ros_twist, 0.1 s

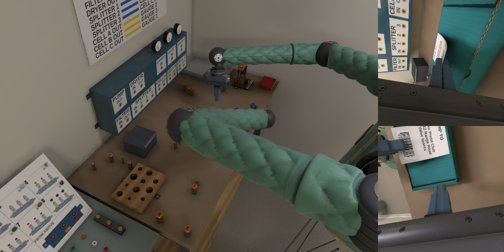R 772 -346 138, -24 28 -93, 97 14 -21, 0. L 676 -250 106, 88 13 -47, -46 -7 -88, 0. Camera 232 676 1034, 41 -60 -69, -81 -58 1

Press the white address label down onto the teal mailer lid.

right_twist: {linear: {x: -0.036, y: 0.220, z: -0.036}, angular: {x: 0.00, y: 0.00, z: 0.00}}
right_gripper: {position: 0.000}
left_twist: {linear: {x: -0.021, y: -0.001, z: -0.045}, angular: {x: 0.00, y: 0.00, z: 0.00}}
left_gripper: {position: 0.000}
